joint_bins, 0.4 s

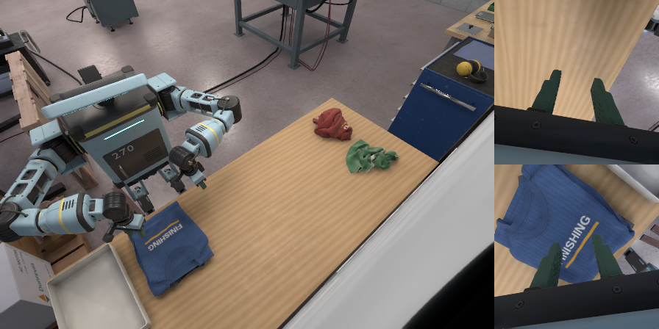R joints 109 40 -100 110 -88 86 -66, 426 -180 264, 5 -6 -100, -70 -71 0, 41. L joints 106 30 -91 106 95 -101 -14, 409 138 300, -1 18 -98, -100 -1 1, 41. Torso joints 514. Base. Camera 1012 -57 1207, -48 36 -80, 63 78 -3

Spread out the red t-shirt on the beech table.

128 129 128 129 128 128 128 94 128 128 128 128 128 128 129 94 128 126 164 128
